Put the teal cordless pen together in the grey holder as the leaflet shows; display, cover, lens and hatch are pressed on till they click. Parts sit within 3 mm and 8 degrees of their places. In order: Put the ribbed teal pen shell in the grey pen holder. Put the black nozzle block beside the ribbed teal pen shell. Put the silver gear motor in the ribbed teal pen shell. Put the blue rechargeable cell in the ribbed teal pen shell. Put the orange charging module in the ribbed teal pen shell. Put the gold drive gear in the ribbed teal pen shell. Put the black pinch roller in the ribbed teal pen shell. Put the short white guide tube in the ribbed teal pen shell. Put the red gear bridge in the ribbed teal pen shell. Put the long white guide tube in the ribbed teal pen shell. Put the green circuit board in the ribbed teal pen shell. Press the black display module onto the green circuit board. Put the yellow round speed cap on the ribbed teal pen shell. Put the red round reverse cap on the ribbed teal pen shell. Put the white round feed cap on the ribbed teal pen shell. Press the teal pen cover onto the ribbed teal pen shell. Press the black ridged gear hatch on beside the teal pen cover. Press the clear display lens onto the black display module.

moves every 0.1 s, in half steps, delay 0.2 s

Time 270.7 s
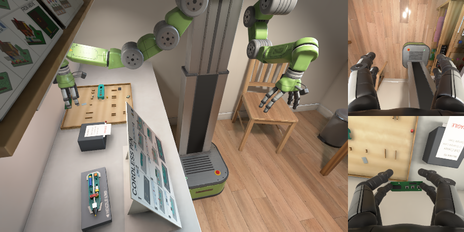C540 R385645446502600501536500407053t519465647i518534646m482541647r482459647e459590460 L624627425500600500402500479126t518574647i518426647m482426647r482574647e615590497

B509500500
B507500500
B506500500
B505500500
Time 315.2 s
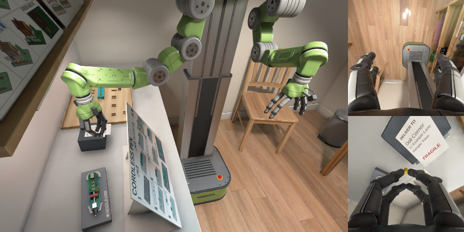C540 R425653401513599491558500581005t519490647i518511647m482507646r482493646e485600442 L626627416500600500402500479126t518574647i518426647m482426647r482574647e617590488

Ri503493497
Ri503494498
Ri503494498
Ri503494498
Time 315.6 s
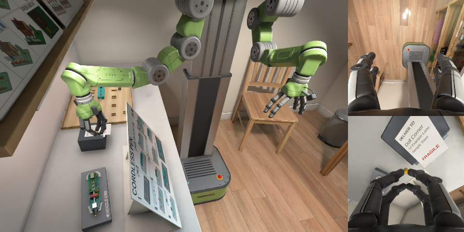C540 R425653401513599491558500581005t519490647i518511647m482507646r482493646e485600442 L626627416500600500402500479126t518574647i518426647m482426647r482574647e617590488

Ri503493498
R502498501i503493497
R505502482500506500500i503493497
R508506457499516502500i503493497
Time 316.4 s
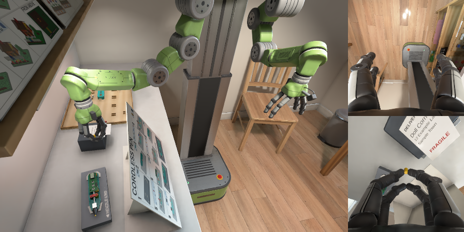C540 R426654393512599490566500575005t519490647i518511647m482507646r482493646e484600439 L626627416500600500402500479126t518574647i518426647m482426647r482574647e617590488

R514516398497536501500i503493497
R516516402497534501500i503493497
R513516412497532501500i503494498
R511518423499528502500i503494498
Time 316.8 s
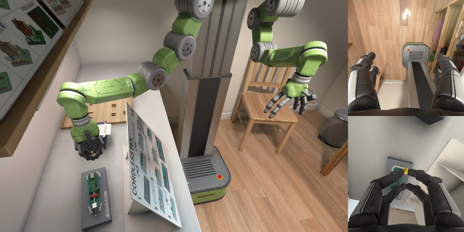C540 R429658372509599488582499557005t519490647i518511647m482507646r482493646e482598429 L626627415500600500402500479126t518574647i518426647m482426647r482574647e617590488

R509524441499522502500i503494498
R506528458497514501500i503493497
R505528479497508501500i503493497
R503526492i503493497
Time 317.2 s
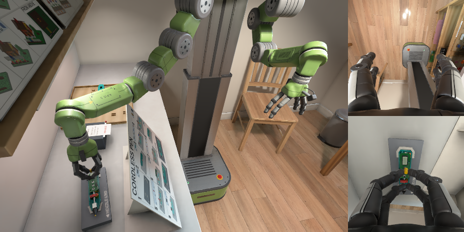C540 R431663355506599487592499539005t519490647i518511647m482507646r482493646e480593419 L626627415500600500402500479126t518574647i518426647m482426647r482574647e617590488

R502516501i503494498
Ri503494498
R501498503i503494498
R501498503499500502500i503493498
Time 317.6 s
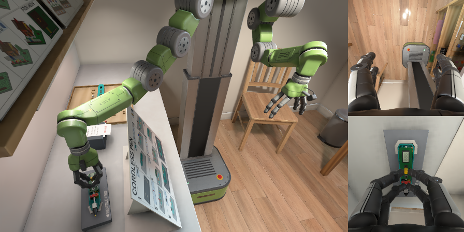C540 R431668351506599486593499536005t519490647i518511647m482507646r482493646e479591416 L626627415500600500402500479126t518574647i518426647m482426647r482574647e617590488

Ri503493497
Ri503493497
Ri503493497
Ri503494498
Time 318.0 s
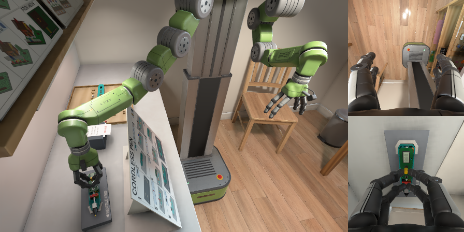C540 R431668351505599485593500536005t519490647i518511647m482507646r482493646e479592416 L626627416500600500402500479126t518574647i518426647m482426647r482574647e617590488

Ri503494498
Ri503494498
Ri503493497
R503500502i503493497
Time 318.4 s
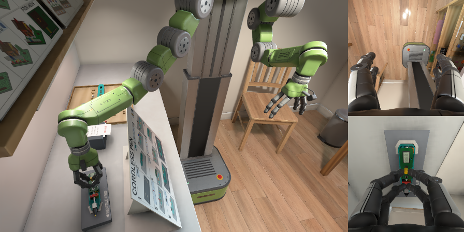C540 R431668351505599485593500536005t519490647i518511647m482507646r482493646e479592417 L626627415500600500402500479126t518574647i518426647m482426647r482574647e617590488

R504504501i503493497
R504506501i503494498
R502506501i503494498
R501508503i503494498
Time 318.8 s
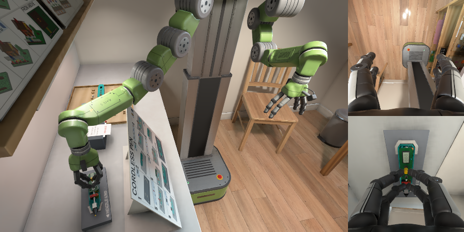C540 R431669351505599485593500536005t519490647i518511647m482507646r482493646e480592416 L626627415500600500402500479126t518574647i518426647m482426647r482574647e617590488

R501508503i503493497
R501504503i503493497
Ri503493497
Ri503494498
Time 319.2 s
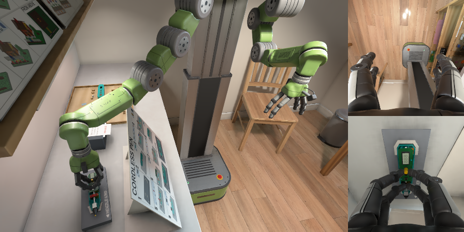C540 R431671351505599485593500536005t519490647i518511647m482507646r482493646e479592416 L626627415500600500402500479126t518574647i518426647m482426647r482574647e617590488

Ri503494498
Ri503494498
Ri503493498
Ri502494499m500497499r500503499
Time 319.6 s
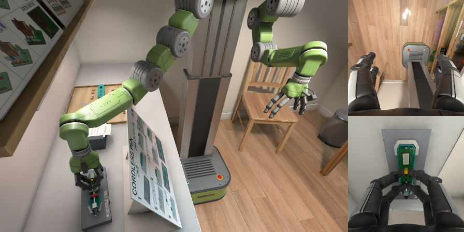C540 R431671351505599485593500536005t519490647i518511647m482507646r482493646e479592416 L626627415500600500402500479126t518574647i518426647m482426647r482574647e617590488

Rt500502499i501498499m500499499r500501499
Rt500499500i500500499m500501500r500499500
Ri500501499
Rt500498500i500502500m500502500r500498500
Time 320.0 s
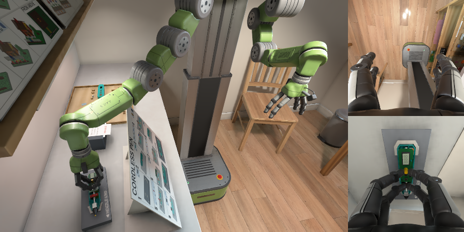C540 R431671351505599485593500536006t519490647i518511647m482507646r482493646e479592416 L626627415500600500402500479126t518574647i518426647m482426647r482574647e617590488

Rt500498500i500503500m500503500r500497500
Rt500497500i500503500m500504500r500496500
Rt500498500i500501500m500505500r500495500
hold
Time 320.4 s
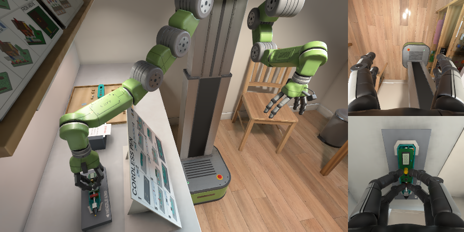C540 R431671351505599485593500536009t519488647i518513647m482508646r482492646e479592416 L626627415500600500402500479126t518574647i518426647m482426647r482574647e617590488

Ri500499500
hold
R502496504
R501490503
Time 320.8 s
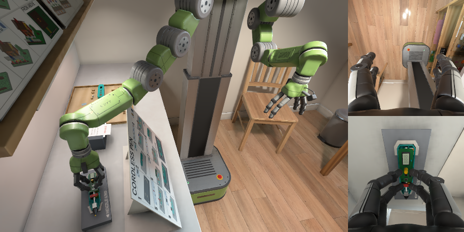C540 R431671351505599485593500536013t519486647i518514647m482513646r482487646e479592416 L626627415500600500402500479126t518574647i518426647m482426647r482574647e617590488

R502484501
R502478501
R503484502
hold
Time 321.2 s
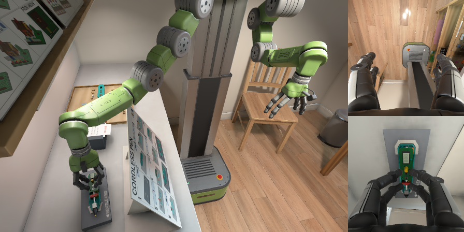C540 R431669351505599485593501536013t519486647i518514647m482514646r482486646e479592416 L626627415500600500402500479126t518574647i518426647m482426647r482574647e617590488

R502496504
hold
hold
R499472504t500499500i500501500m500502501r500498501
R495448514t500498500i500502500
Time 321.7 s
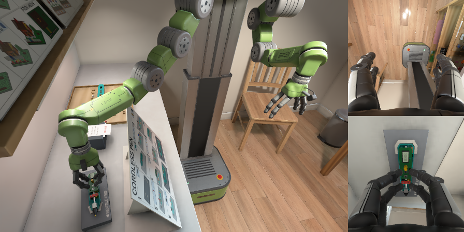C540 R431668351505599485593500536013t519486647i518514647m482514646r482486646e480592417 L626627415500600500402500479126t518574647i518426647m482426647r482574647e617590488

R484448542500502500500
R469464574501504498500m500501500r500499500
R459480596501504498500
R455490605501504498500
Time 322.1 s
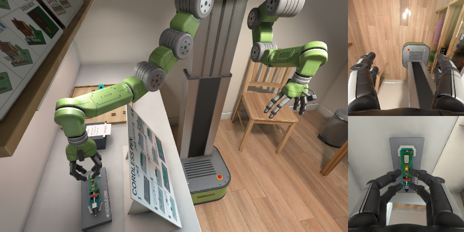C540 R430661355505599485593501536015t519484647i518515647m482515647r482485647e481594420 L626627415500600500402500479126t518574647i518426647m482426647r482574647e617590488

R459498610503506499500
R461498611502506501500
R468498611502504501500
R473498615503504499500
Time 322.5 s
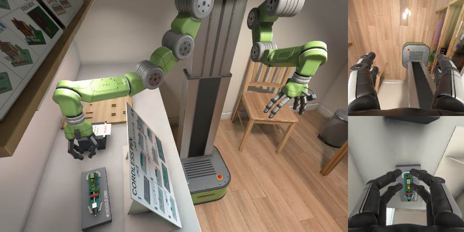C540 R419658379505599485595500532016t519484647i518516647m482516647r482484647e480598431 L625627416500600500402500479126t518574647i518426647m482426647r482574647e617590488

R480500615501504498500
R485500615501504498500
R491498617502504501500
R495498618502506501500
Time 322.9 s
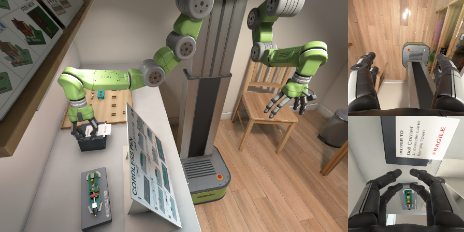C540 R414658399504599485596500529016t519484647i518516647m482516647r482484647e481602442 L626627416500600500402500479126t518574647i518426647m482426647r482574647e617590488

R504500616503506499500
R509500615503504499500
R514504611503504499500
R517512603503504499500
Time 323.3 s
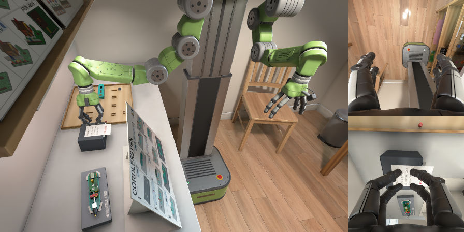C540 R413658427503599485597500525016t519484647i518516647m482516647r482484647e485605452 L626627416500600500402500479126t518574647i518426647m482426647r482574647e617590488

R513530584503504499500
R512546561
R506554533501502498500
R502552511500502500500
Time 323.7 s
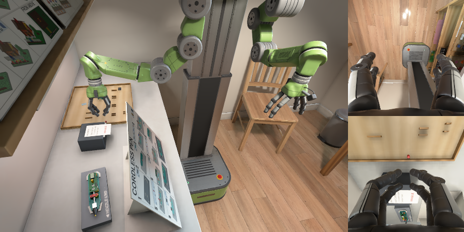C540 R416662447503599486598500522016t519484647i518516647m482516647r482484647e490607459 L626627416500600500402500479126t518574647i518426647m482426647r482574647e617590488

R501544503502502501500
R502532501
R503514499
hold
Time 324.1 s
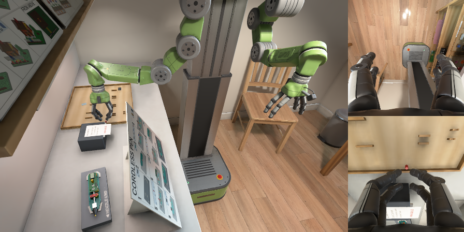C540 R416673449504599486598499521016t519484647i518516647m482516647r482484647e491609460 L625627416500600500402500479126t518574647i518426647m482426647r482574647e617590488

hold
R502500501
hold
hold
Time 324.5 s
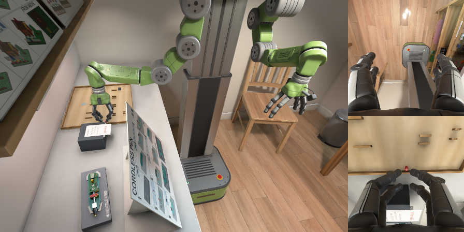C540 R416674449503599487598500521016t519484647i518516647m482516647r482484647e491609460 L626627416500600500402500479126t518574647i518426647m482426647r482574647e617590488

hold
hold
hold
R503498499
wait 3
R505508496
R507518493
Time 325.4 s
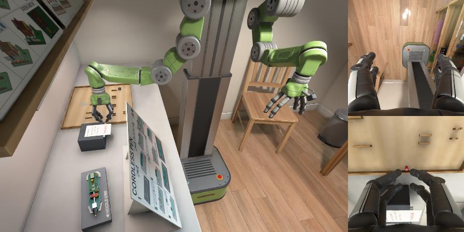C540 R416674449503599487598500521016t519484647i518516647m482516647r482484647e491609460 L626627416500600500402500479126t518574647i518426647m482426647r482574647e617590488

R506524495499500502500
R505524496
R504520498
R503514499
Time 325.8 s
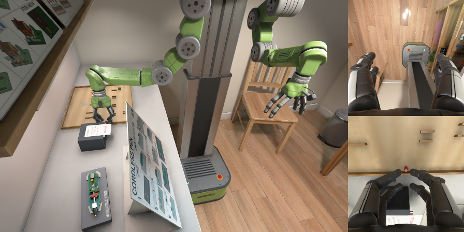C540 R417678448503599486598500521016t519484647i518516647m482516647r482484647e492610460 L626627416500600500402500479126t518574647i518426647m482426647r482574647e617590488

hold
hold
hold
Rt500506500i500494500m500494500r500505500
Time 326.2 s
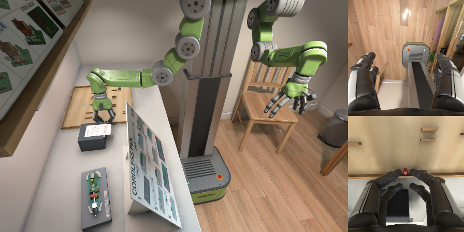C540 R417681448503599486598500521016t519484647i518516647m482516647r482484647e492611460 L626627416500600500402500479126t518574647i518426647m482426647r482574647e617590488

hold
Rt500506500i500494500m500494500r500506500
Rt500506500i500494500m500494500r500506500
Rt500501500i500499500m500494500r500506500
Rt500502499i500497499m500497500r500503500
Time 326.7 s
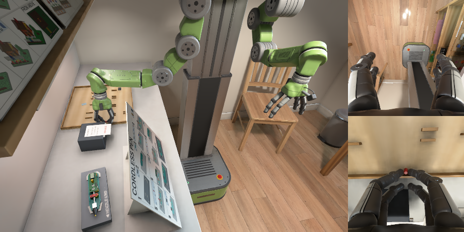C540 R417681448503599486598500521008t519489647i518512647m482511647r482488647e492611460 L626627416500600500402500479126t518574647i518426647m482426647r482574647e617590488

Rt500506497i500492496m500495497r500504497
Rr500504497
Ri500491497r500505498
hold
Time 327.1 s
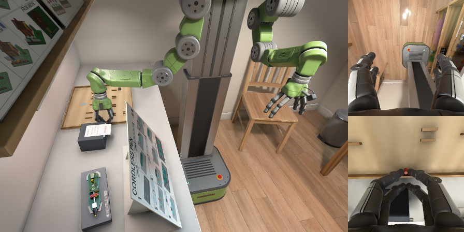C540 R417681448503599486598500521006t519490647i518511647m482507647r482493647e492611460 L626627416500600500402500479126t518574647i518426647m482426647r482574647e617590488

Rt500506498
hold
hold
R500484500
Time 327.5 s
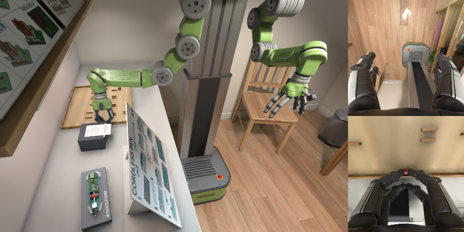C540 R417681448503599486598500521005t519490647i518511647m482506646r482494646e492611460 L626627416500600500402500479126t518574647i518426647m482426647r482574647e617590488

R500468500
R503450499
R503436499500498500500
R500418493
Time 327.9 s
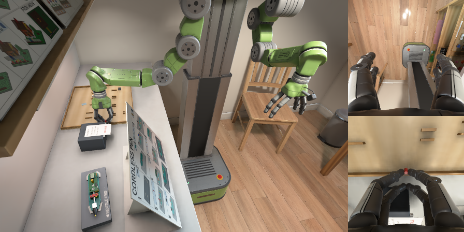C540 R417678447502599486598501521005t519490647i518511648m482507646r482494646e492610460 L626627416500600500402500479126t518574647i518426647m482426647r482574647e617590488

R497408479501496498500
R493418449
R489438420499496497500
R485466398498496499500
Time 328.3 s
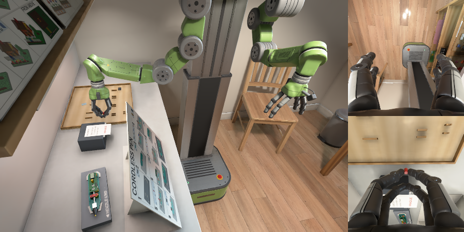C540 R417662445502599487597501522005t519490647i518511648m482507646r482494646e492608459 L626627416500600500402500479126t518574647i518426647m482426647r482574647e617590488

R485486391498496499500
R491496388500496500500
R497496387499496502500
R506498388497496501500
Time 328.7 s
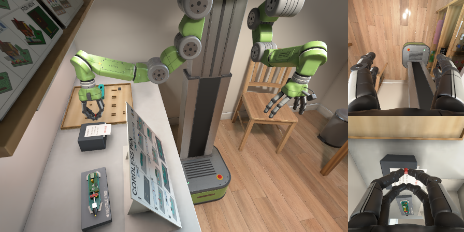C540 R414654429503599487597500525005t519490647i518511648m482507646r482494646e486604452 L626627416500600500402500479126t518574647i518426647m482426647r482574647e617590488

R512498390497496501500
R518498389
R522498389499496502500
R526498390
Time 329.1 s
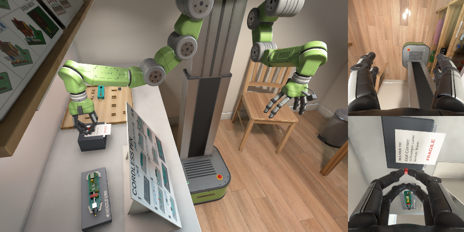C540 R414654405504599487596500528005t519490647i518511648m482507646r482494646e481601442 L626627416500600500402500479126t518574647i518426647m482426647r482574647e617590488

R532498392497496501500
R539498393497496501500
R542498398499496502500
R545502402
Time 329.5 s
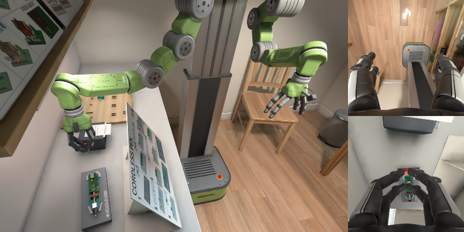C540 R420654378504599487595500531005t519490647i518511648m482507646r482494646e479597431 L626627415500600500402500479126t518574647i518426647m482426647r482574647e617590488

R543508408497498501500
R537522424497496501500
R529536443
R517548468
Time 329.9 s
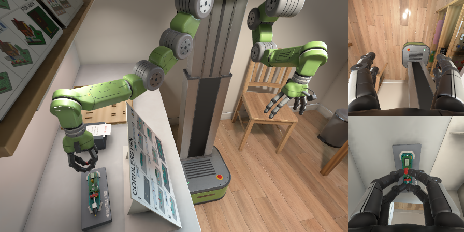C540 R427654359504599488595500533005t519490647i518511648m482507646r482494646e480593420 L626627415500600500402500479126t518574647i518426647m482426647r482574647e617590488

R505548489
R502542501
R499530504
R499516504
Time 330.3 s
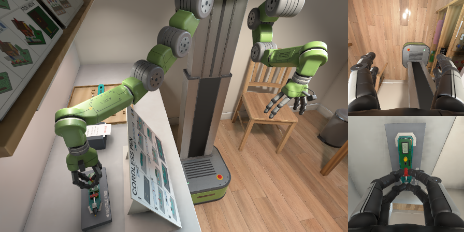C540 R433664348505599487594500534005t519490647i518511648m482507646r482494646e480590414 L626627415500600500402500479126t518574647i518426647m482426647r482574647e617590488

hold
hold
hold
hold
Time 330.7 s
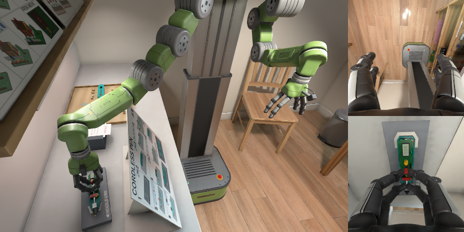C540 R432668348504599487594500534005t519490647i518511648m482507646r482494646e479589413 L626627416500600500402500479126t518574647i518426647m482426647r482574647e617590488

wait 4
R501498503500498500500
hold
hold
hold
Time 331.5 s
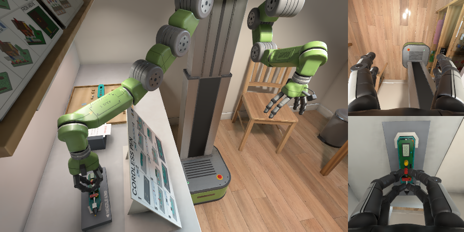C540 R432668348504599487594501535005t519490647i518511648m482507646r482494646e479589413 L626627415500600500402500479126t518574647i518426647m482426647r482574647e617590488

R503500502
R505502503
R503506502
R503508502
R502508501
R502506501
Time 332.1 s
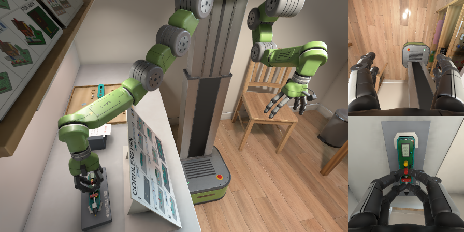C540 R432669348504599487594501535005t519490647i518511648m482507646r482494646e479589413 L626627415500600500402500479126t518574647i518426647m482426647r482574647e617590488

R501502503
hold
hold
hold
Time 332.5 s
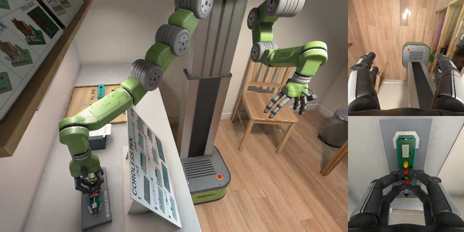C540 R433671348504599487594500535005t519490647i518511648m482507646r482494646e479589413 L626627415500600500402500479126t518574647i518426647m482426647r482574647e617590488

Rt500503499i500496498m500498499r500502499
Rt500499500i500499500m500499500r500501500
Ri500501500m500501500r500499500
Rt500498500i500502500m500502500r500498500
Rt500498500i500502500m500502500r500497500
